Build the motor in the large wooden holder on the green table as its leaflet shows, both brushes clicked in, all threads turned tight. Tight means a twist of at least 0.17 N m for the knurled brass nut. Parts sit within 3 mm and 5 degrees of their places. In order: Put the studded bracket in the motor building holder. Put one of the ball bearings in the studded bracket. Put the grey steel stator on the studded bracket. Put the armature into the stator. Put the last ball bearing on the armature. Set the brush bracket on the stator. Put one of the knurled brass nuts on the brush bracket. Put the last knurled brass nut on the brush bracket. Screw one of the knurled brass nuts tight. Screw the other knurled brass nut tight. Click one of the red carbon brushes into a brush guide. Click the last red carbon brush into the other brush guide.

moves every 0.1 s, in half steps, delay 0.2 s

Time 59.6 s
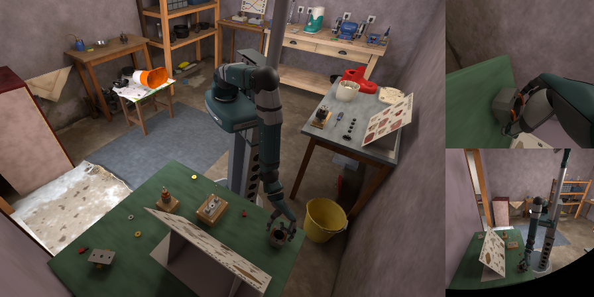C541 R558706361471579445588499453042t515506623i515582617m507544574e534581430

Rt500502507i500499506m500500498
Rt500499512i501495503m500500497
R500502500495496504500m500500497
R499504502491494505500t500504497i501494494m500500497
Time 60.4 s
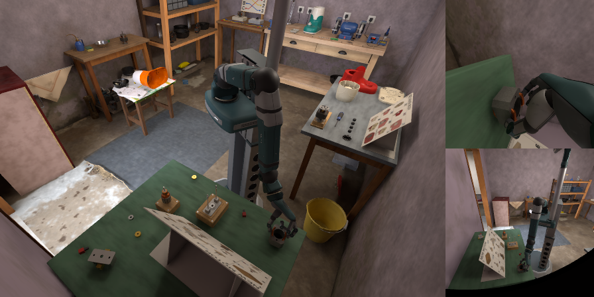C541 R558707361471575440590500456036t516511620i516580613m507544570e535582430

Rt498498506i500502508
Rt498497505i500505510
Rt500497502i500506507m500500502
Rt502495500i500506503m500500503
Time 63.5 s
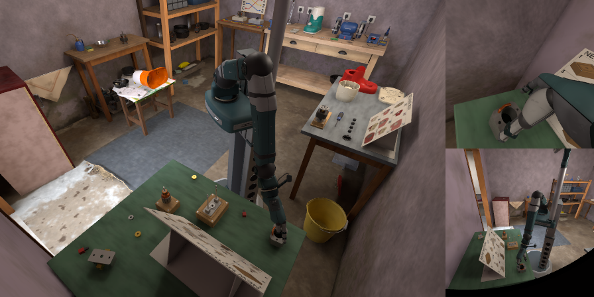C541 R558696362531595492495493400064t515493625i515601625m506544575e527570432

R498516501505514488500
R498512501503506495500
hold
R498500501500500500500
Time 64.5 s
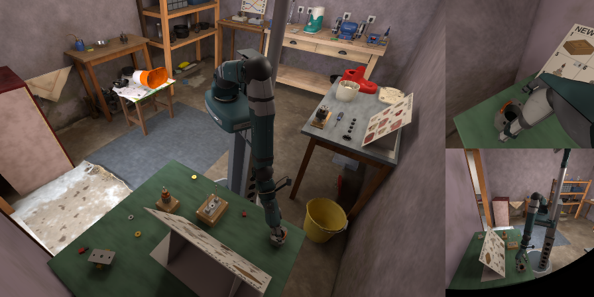C541 R557699362540591492481500402064t515493625i515601625m506544575e527573431

R498532501
R500526500t500505500i500496500
R500516500t500511499i500490500
R500506500500500500500t500510498i500490497
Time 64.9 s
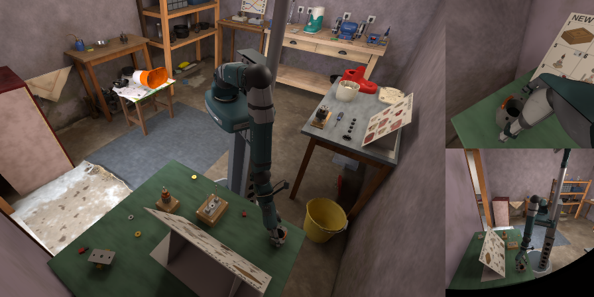C541 R557706362545589489476500403063t515493625i515600625m506544575e528580428

Rt500508494i500491494
Rt500503500i500499501m500500499
Rt500505502i500496503m500500497
Rt500506504i500494504
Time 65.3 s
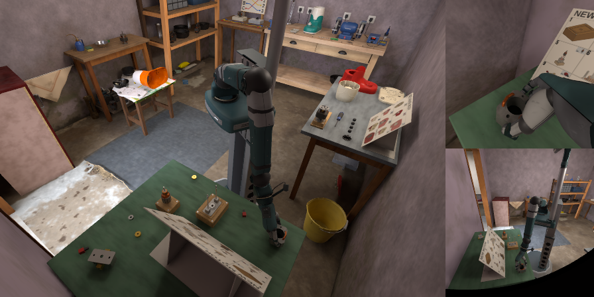C541 R557708362545589489476500403048t515503622i515590622m506544574e528581428

R500498500501496504500t500508501i500490500m500500497
R502500499503490510500t500509500m500500497
R504500499503482518500m500500497
R504500499504476522500t499509500i501492500m500500497
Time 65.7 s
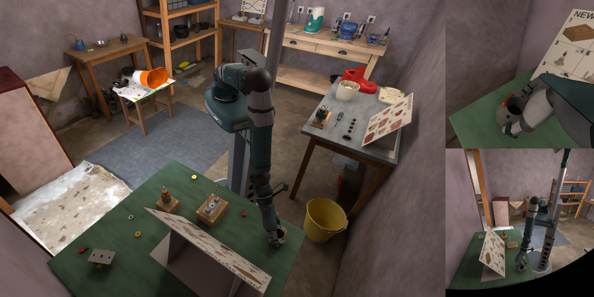C541 R557707362544589489477500403048t515503625i515590626m507544571e528580428

R506500498503472526500m500500497
R506498498501470527500
R506498498500470525500m500500497
R504500499500472523500
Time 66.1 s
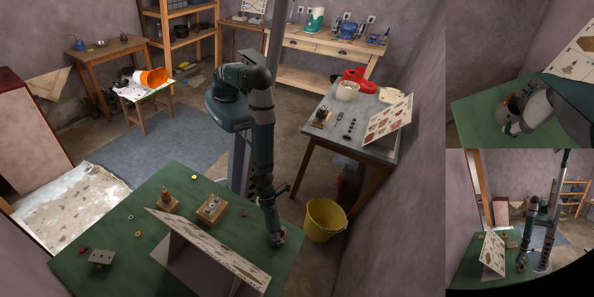C541 R557708361529596498495500400048t516504624i515590625m507544567e528579429

R504500499498478517500t497509500m500500497
R502500501499486511500t498506500i501493500
R502500501499492504500t499502500i500498500m500500501
Rt501499500i500501500
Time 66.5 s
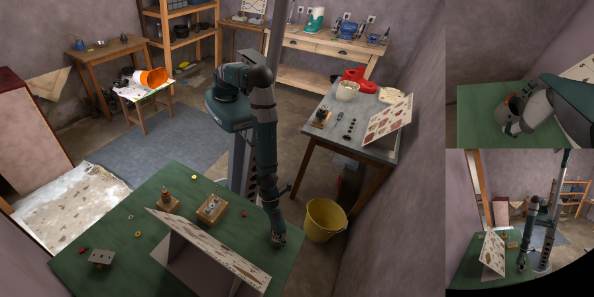C541 R558707361515599502513500401048t515504624i515590625m507544564e529579429

Rt501497501i500503501
R500500500500500500500t501495501i500505501
Rt500492500i500507500m500500504
Rt499494500i500505500m500500506
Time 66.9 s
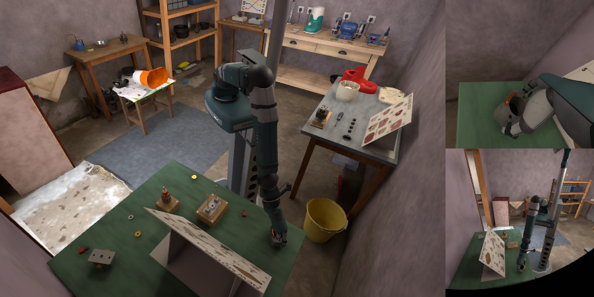C541 R558708361513599502515500401051t516502624i515592625m507544565e529579429

Rt499497500m500500506
Rm500500505
hold
hold
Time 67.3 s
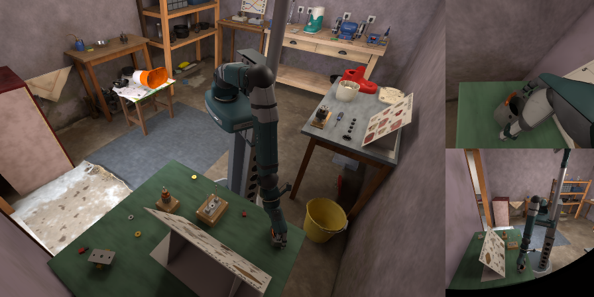C541 R558708361513599502515500401062t515494625i515599625m507544571e529579429

R498500501501506496500
R498500501502512491500m500500501
R496500501500520485500
R496498501501522481500
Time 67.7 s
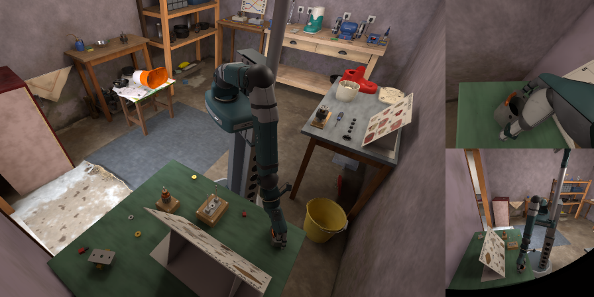C541 R558708361514599502514500401061t515495625i515599625m507544574e529579429

R497500503502520485500
R496500501501514489500
R498500501500508494500
hold
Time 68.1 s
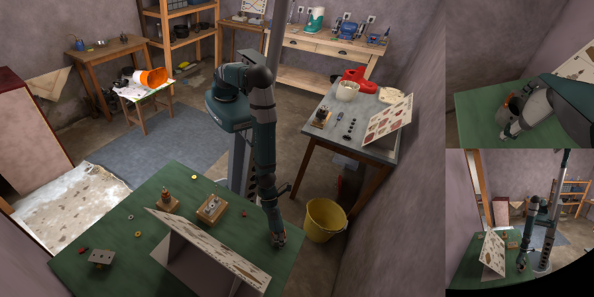C541 R558707362526597500498500400061t515495625i515599625m507544574e528579429

hold
Rt500505500i500494500
Rt500509499i500488495
Rt500510496i500489494
Rt500507494
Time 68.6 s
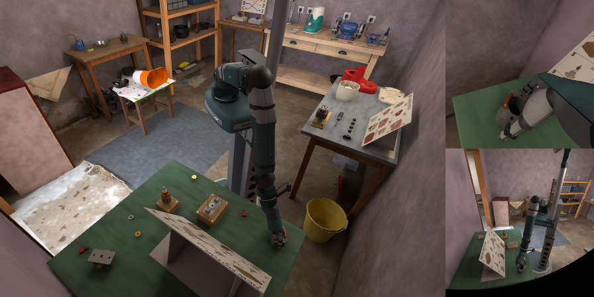C541 R557707362528596499496500400059t515496625i515597626m507544574e528579429

Rt500503498i500498500
R498498501t500511503i501487501m500500498
Rt501521503i502477499m500500497
Rt501520502i502480499m500500497
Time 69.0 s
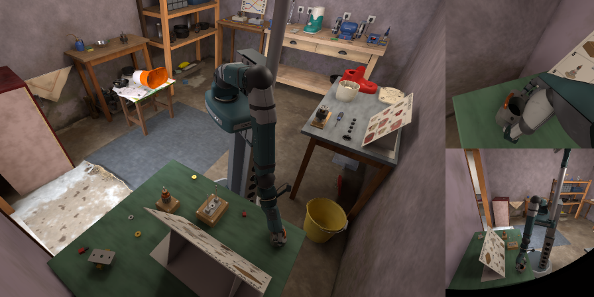C541 R558708362528596499496500400048t515504621i515590620m507544574e528579429

Rt501522499i502481497m500500497
Rt502523499m500500497
Ri502481497m500500497
R500500500m500500497
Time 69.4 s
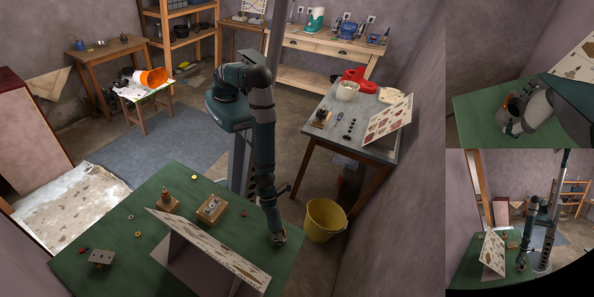C541 R557707362528596499496501400046t515504624i515587621m507544569e528579429

R500488500
R498472501m500500497
R488456501498502501500
R474448505499504498500m500500497
R453442509499510498500
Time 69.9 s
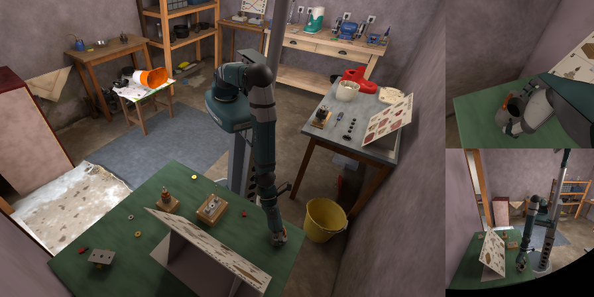C541 R557704362528596499496501400046t515504624i515587621m507544566e527575430

R435438511499512498500
R423440515500514500500m500501499
R420442520500516500500
R421444521502516499500
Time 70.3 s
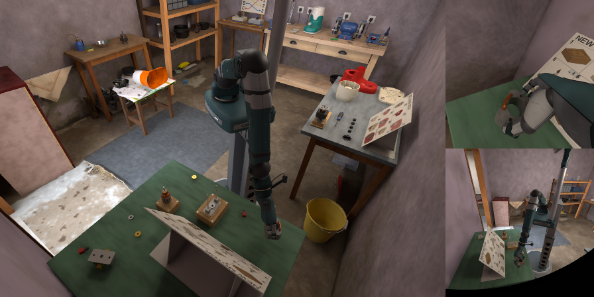C541 R547693363528596496488500401046t515504624i515587621m507544564e520563435

R419446524502516499500
R419448528499516498500
R418448533499518498500
R418450535500518500500
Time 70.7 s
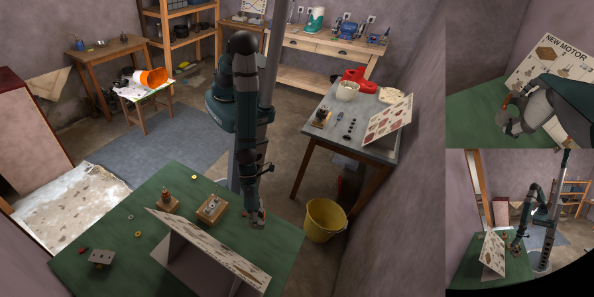C541 R532683367529596494478500402047t515504624i515587621m507545563e514555440

R419450537500518500500
R419452538500518500500
R422454542500518500500
R422458548501520498500
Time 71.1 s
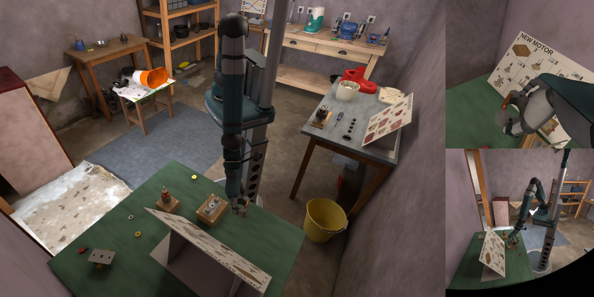C541 R516673374529595490466500406047t515504624i515587621m507545563e506545449

R422462550501520498500
R429472550500518500500
R440486545500516500500
R457504532500512500500
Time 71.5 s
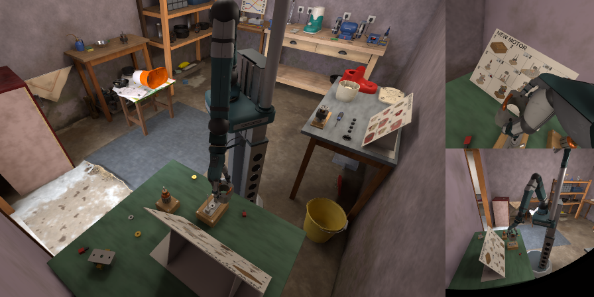C541 R498664385528595485451501413047t515504624i515587621m507545563e498536462

R474514519500508500500
R488512509
R495504504
Rt503523499
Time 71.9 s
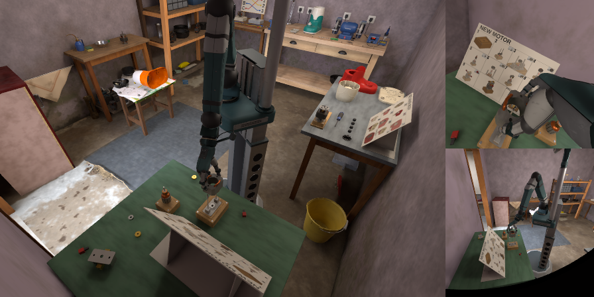C541 R491665391527595483445500416047t515504624i515587621m507545563e496536462

hold
hold
R499498498504500501500
R499498496508500500500
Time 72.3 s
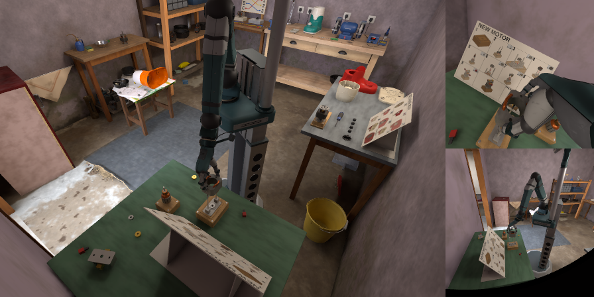C541 R490666391527595483445500417047t515504624i515587621m507545563e496536462

R499504498508500500500
R500508500504500499500
R500510500
R500510500
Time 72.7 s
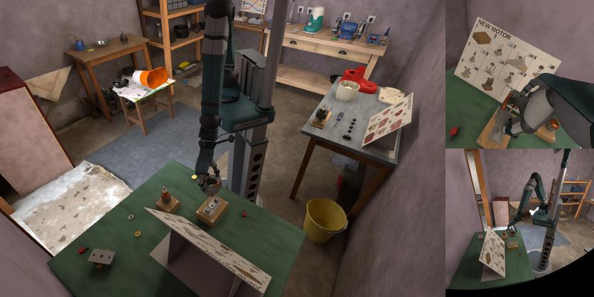C541 R490667390527595487445505416047t516504624i515587621m507545563e496537461

R499510502
R499510502
hold
hold
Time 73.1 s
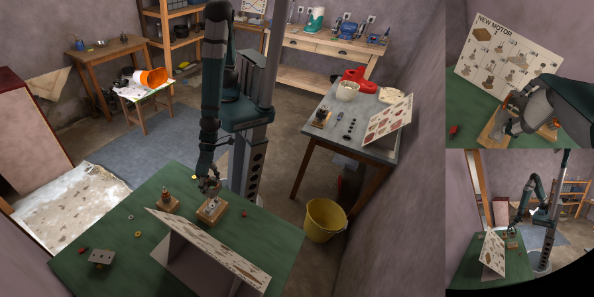C541 R490669390527595487445505417047t516504624i515587621m507545563e495538459

hold
hold
hold
R500510500
R500526500
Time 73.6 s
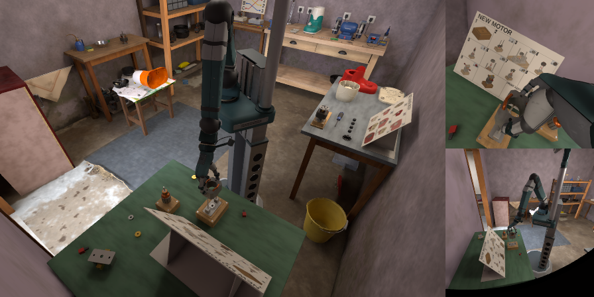C541 R490670390527595487445505417047t516504624i515587621m507545563e495539458

R500536500
R500536500
R501536502
R501538502
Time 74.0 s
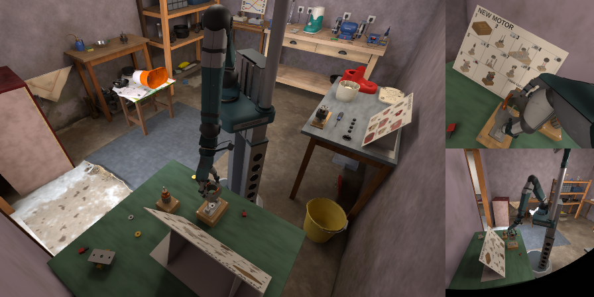C541 R490678390528595487445505417047t516504624i515587621m507545563e494544452

R499540502
R499538502
R498532501
R500528500
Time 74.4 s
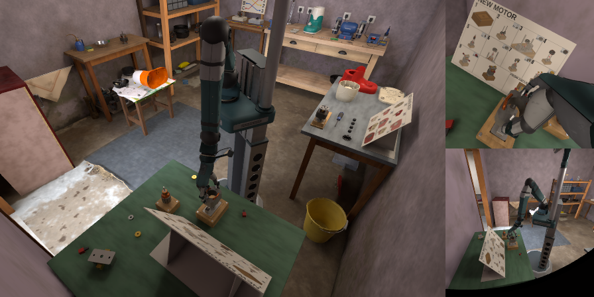C541 R490685390527595487445505417047t516504624i515587621m507545563e493549446

R501520502
R499514502
hold
hold
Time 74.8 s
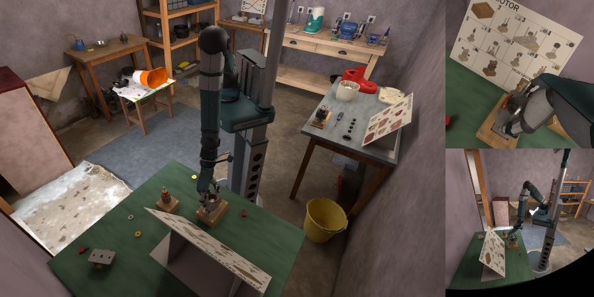C541 R490691390528595487445505417047t516504624i515587621m507545563e492554441

hold
R500500500t502517500i501485499
Rt501506500i500495500
Rt500499501i500501502
Rt500497500i500503504
Rt500496500i500505504
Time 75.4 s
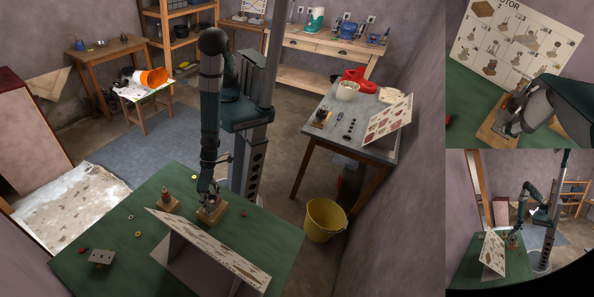C541 R490692390527595487445505417048t516503624i515588621m507545563e492555440

Rt501492500i500509503m500499505
Rt499495500m500498507
Ri500503500m500498507
Rm500500506
